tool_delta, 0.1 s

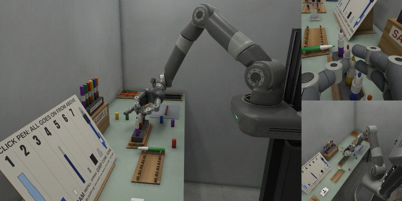R -42 404 1037, -44 36 -82, -89 -4 45, 9, tips 0 -16 176, 30 8 176, 0 16 179, -30 95 177. Base. Camera 522, 0 32 95, 100 1 0

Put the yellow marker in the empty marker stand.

R500501500499500500505t500497500i500504500m500503500r500500500 B500500500
